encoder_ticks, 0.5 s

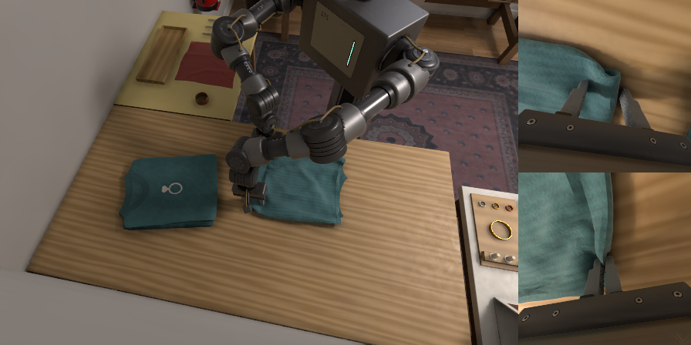R joints 93 -8 -110 86 -65 7 -33, 451 69 27, -6 9 -99, 62 -78 -10, 5. L joints 95 9 -124 63 -68 20 6, 615 194 18, -7 8 -99, 65 -75 -11, 52. Torso joints 688. Base. Camera 807 543 1016, -24 -38 -89, -81 58 -3
3105,1954,802,3028,1307,2130,1672,5,3126,2148,634,2761,1275,2274,2120,52,688,0,0,2048

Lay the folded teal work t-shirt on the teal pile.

3104,1954,801,3026,1308,2131,1669,0,3124,2151,634,2763,1277,2271,2120,40,688,0,0,2048
